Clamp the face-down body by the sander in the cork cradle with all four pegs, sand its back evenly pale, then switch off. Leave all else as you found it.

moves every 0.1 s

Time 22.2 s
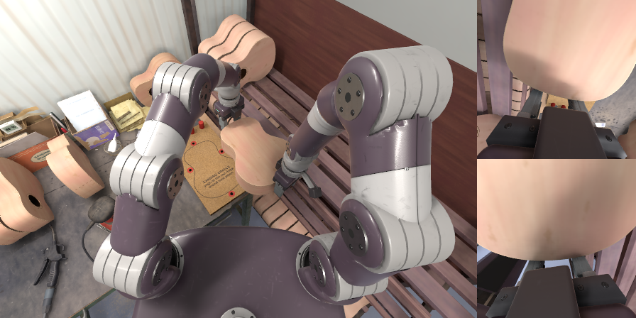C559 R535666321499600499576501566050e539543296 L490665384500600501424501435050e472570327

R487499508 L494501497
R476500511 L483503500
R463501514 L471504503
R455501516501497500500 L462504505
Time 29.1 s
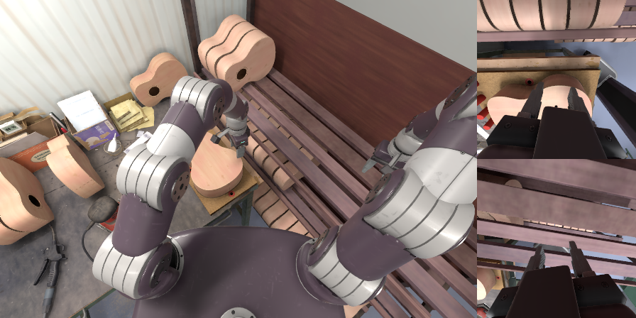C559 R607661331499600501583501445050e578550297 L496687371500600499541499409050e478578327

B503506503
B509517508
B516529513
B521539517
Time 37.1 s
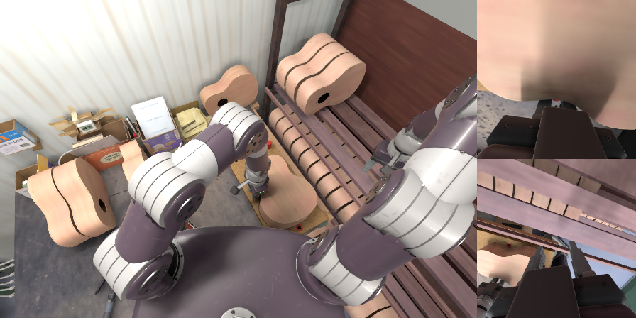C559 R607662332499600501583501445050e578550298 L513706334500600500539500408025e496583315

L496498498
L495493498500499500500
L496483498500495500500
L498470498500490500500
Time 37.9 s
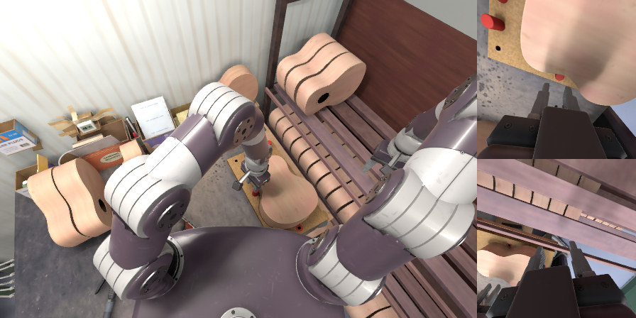C559 R607662332499600501583501445050e578550298 L511688334500600501561501421030e490566310

L497492529499467500500
L497498533500467500500
L497501533500467500500
L497501532500467500500
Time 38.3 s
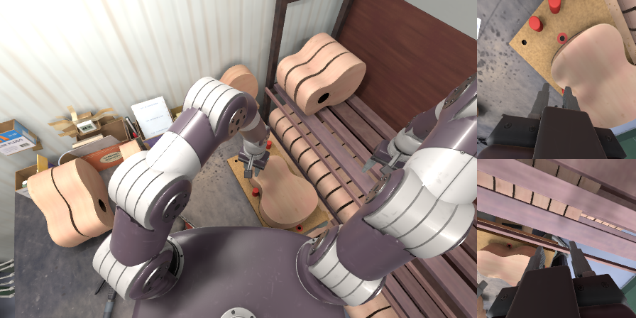C559 R607662332499600501583501445050e578550298 L510685346500600500591500458030e487569315

L497501532501467500500
L497501533501467500500
L497501533501467500500
L497501533501468500500
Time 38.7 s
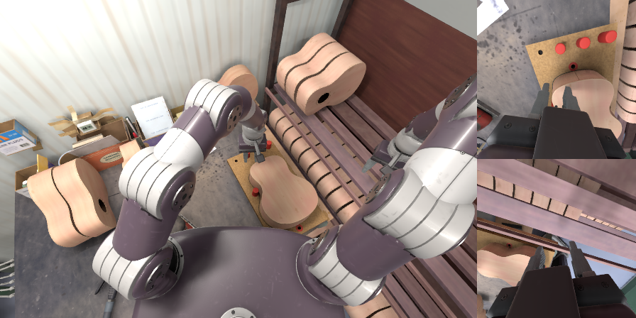C559 R607662331499600501583501445050e578550298 L509686362500600499599500512030e486576322

L497501532501469500500
L497501530501470500500
L497500525501475500500
L498500518501482500500
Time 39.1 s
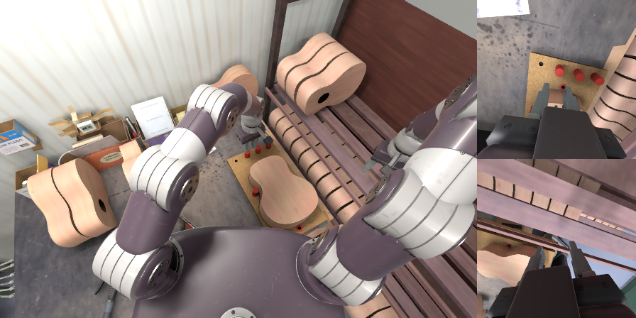C559 R607662331499600501583501445050e578550297 L508686375500600499586501552030e484583327

L498500509501490499500
hold
L499499499
hold
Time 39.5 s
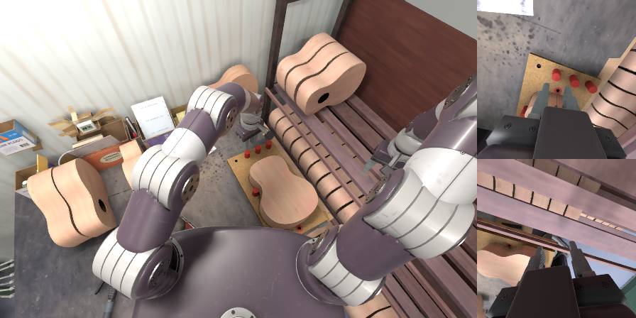C559 R607662331499600501583501445050e578550297 L508687378500600500580500559030e483585328

hold
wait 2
L499509499500500500511
L499521499
L499532499
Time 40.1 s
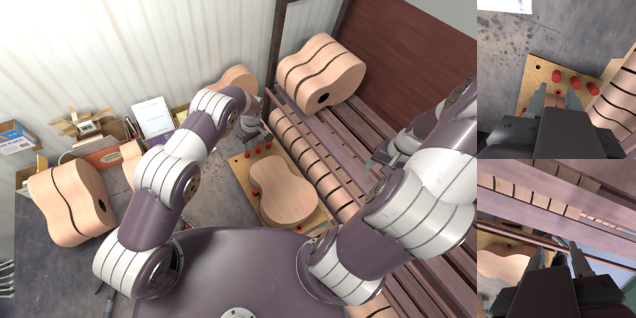C559 R607661331499600501583501445050e578550298 L508691378500600500581500559041e484588330

L499536500
L498533500
L498525499
L499513499
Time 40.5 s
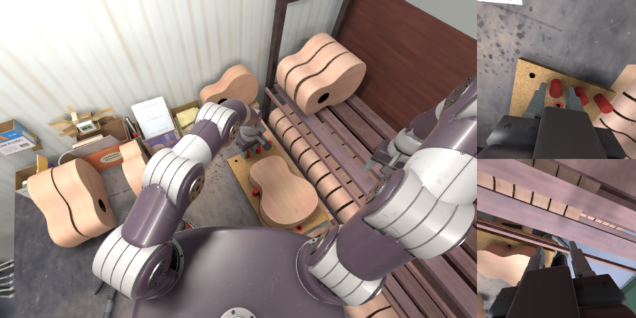C559 R607662331499600501583501445050e578550297 L508705378500600499581500559041e485600331

L499504499
hold
hold
L499499499500500501460
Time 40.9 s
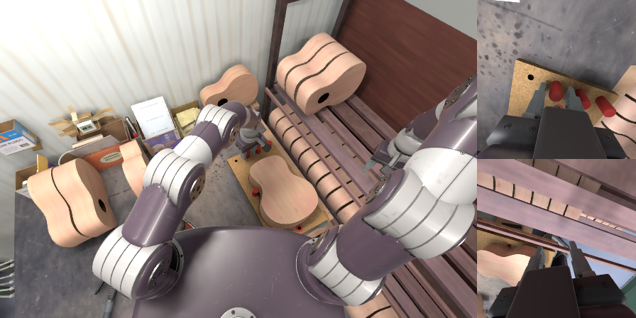C559 R607662331499600501583501445050e578550297 L508706378500600500581500559041e485601331

hold
L500499499
hold
hold
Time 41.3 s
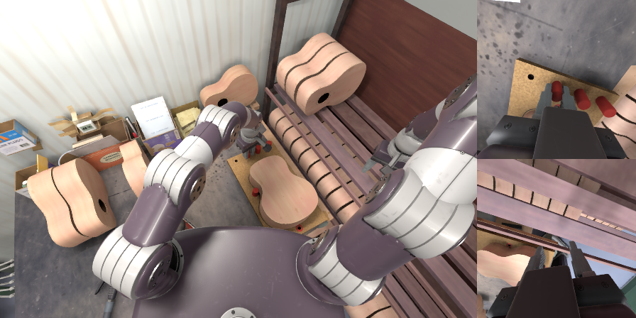C559 R607662331499600501583501445050e578550297 L508706378499600500581501559021e485601331

hold
L499498499
L499490499
L499480499
L499467499
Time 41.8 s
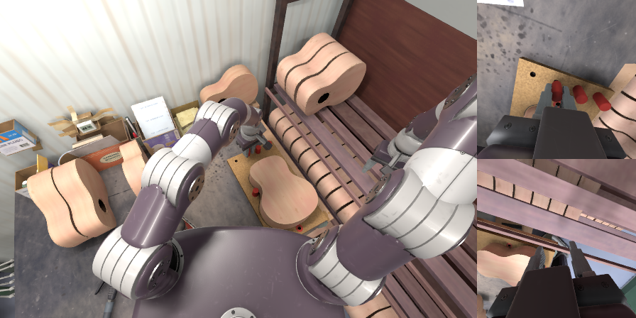C559 R607662331499600501583501445050e578550297 L508701378499600500581500559021e485597331

L500458498
L503453493
L506455486
L514469474
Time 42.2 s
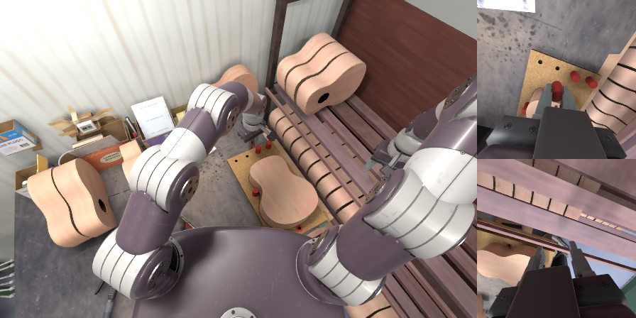C559 R607662331499600500583501445050e578550297 L509684375500600501581500559021e484582327

L521484462
L525495456
L526499455
L526500455
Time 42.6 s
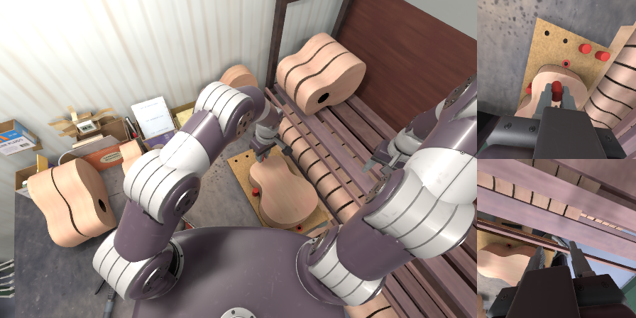C559 R607662331499600500583501445050e578550298 L521681356499600500581501559021e491574318

L525500455
L525501454
L526501455
L526501454
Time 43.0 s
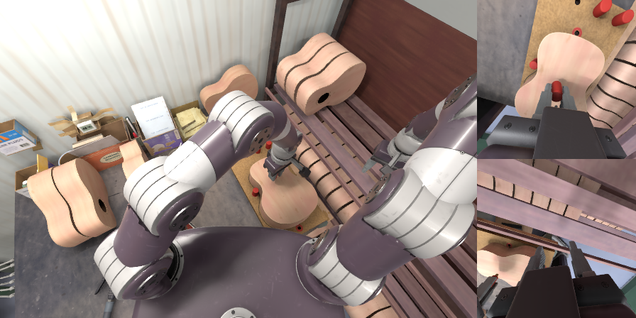C559 R607662331499600500583501445050e578550298 L531681340499600500581501559021e498570308

L526501455500499499500
L526501455
L526501455
L526500455499500500500
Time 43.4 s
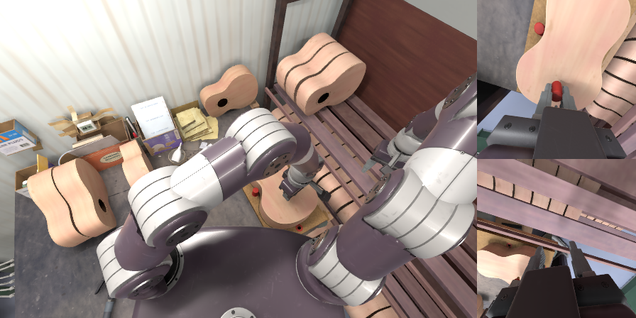C559 R607662332499600501583501445050e578550298 L543682320499600501580500560021e505569297

L526500455
L526501456
L524501458
L519500466
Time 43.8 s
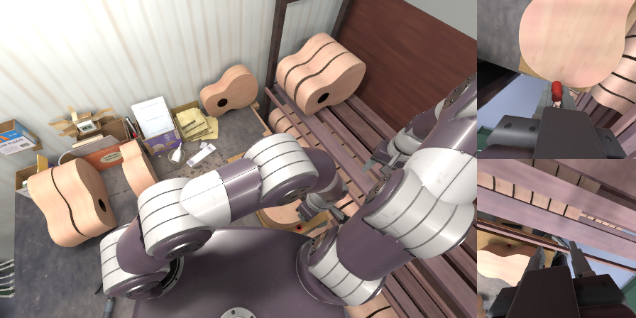C559 R607662332499600501583501445050e578550298 L554682302499600501580501560021e511570287

L513500476
L506500488
hold
L500499499
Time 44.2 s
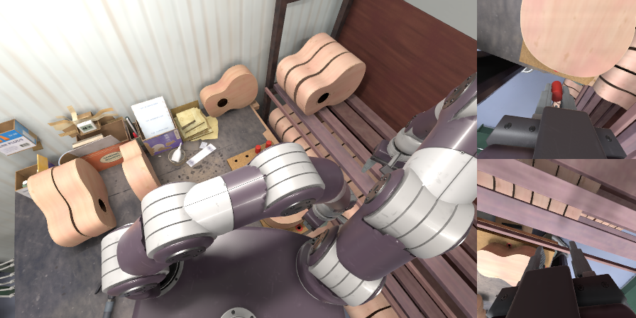C559 R607662332499600501583501445050e578550298 L556682298499600500580501560021e513571283

hold
hold
hold
hold
L498510499
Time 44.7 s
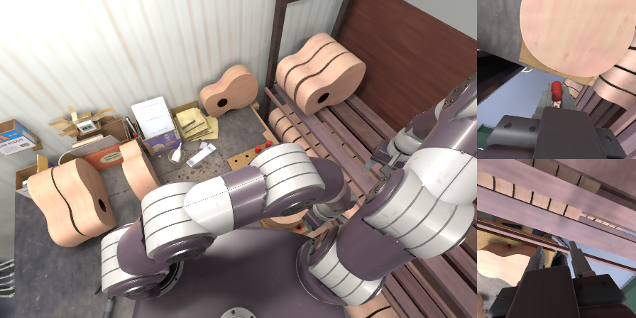C559 R607662332499600501583501445050e578550298 L556683298499600500580501560021e513571283

L498521498
L498531499
L498535502
L496532504
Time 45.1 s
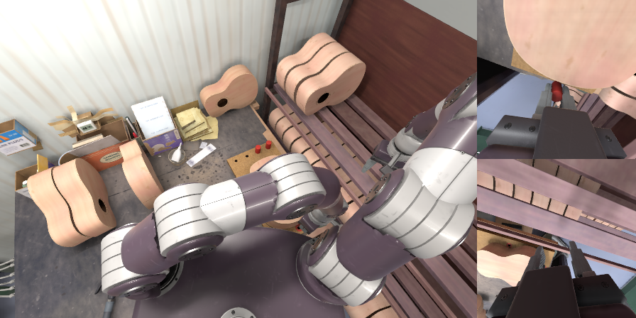C559 R607662332499600501583501445050e578550298 L556696298499600500580501560021e517580285

L495524506
L496514504
L497507501
L499505499
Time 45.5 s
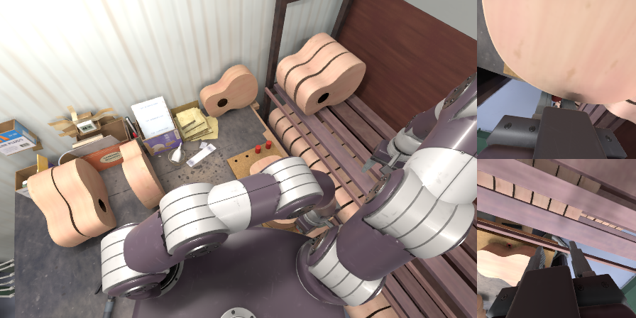C559 R607662332499600501583501445050e578550298 L555702300499600500580501560021e518586286

L499506499
L499507499
L499510499
L499513499
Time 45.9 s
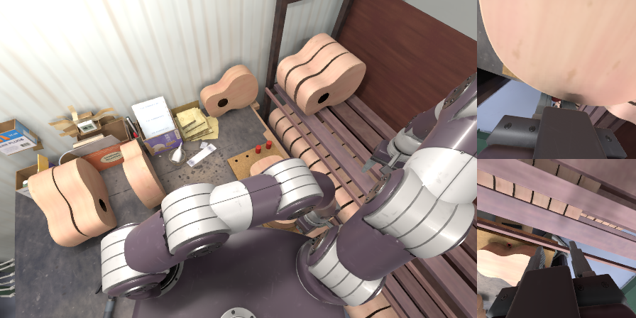C559 R607661332499600501583501445050e579550298 L555703300499600500580501560021e519587287

L499515499
L501507499
L500504499
hold
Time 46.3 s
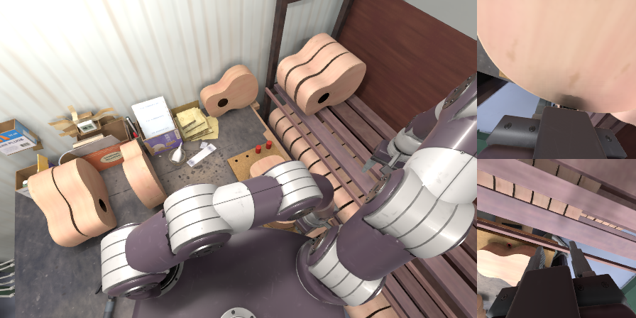C559 R608661332499600501583501445050e579550298 L555706300499600500580501560021e520589287

hold
L501503499500500500510
L501502498500500499509
L502500496
